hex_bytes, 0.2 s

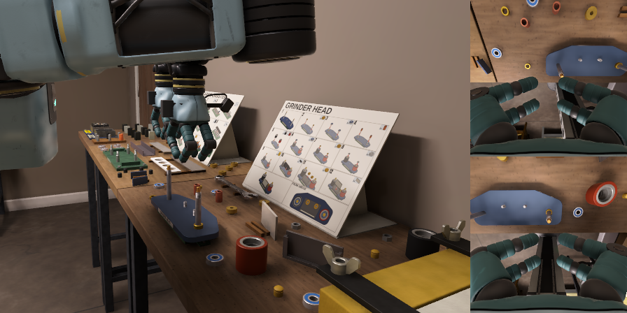R -85 167 692, 0 100 0, 47 0 -89, 23, tips 19 -20 109, 19 20 109, -19 19 109, -19 -19 109. L -163 161 902, 1 100 0, 46 -1 -89, 24, tips 19 20 108, 19 -21 108, -19 -21 108, -19 20 108. Base. Camera 334, 1 21 98, 100 -3 0

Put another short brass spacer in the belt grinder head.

8048037FE800800800C9680080080080080080080080080080080080079E75C85F800800800D6A8007F27F68008147F98008147F98007E97F9800800800
